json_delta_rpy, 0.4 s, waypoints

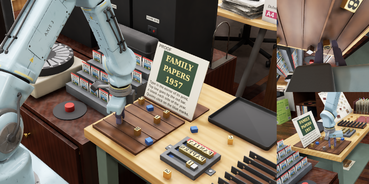R 513 90 24, 0 0 -100, -86 -51 0, 22. Base. Camera -194 -706 769, 60 61 -53, 71 -70 -1

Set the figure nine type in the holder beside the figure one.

{"arm": {"position": {"x": 0.0, "y": 0.2, "z": 0.3}, "rotation": {"roll": 0.0, "pitch": -0.1, "yaw": 0.0}, "grip": 0.17}, "base": {"forward": 0.0, "left": 0.1, "turn_left": 0.0}}
